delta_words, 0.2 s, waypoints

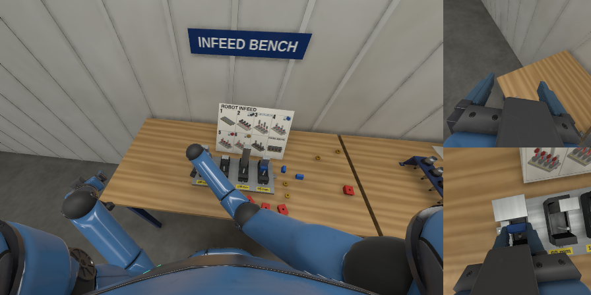R -96 742 482, 6 90 43, 99 0 -13, 38. L -517 586 274, -56 60 57, 68 -5 73, 94. Base. Camera 851, 0 80 61, 100 0 0

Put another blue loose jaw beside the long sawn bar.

R right 2 down 19 away 2 tipaway 0 close 38 L right 0 B500500500
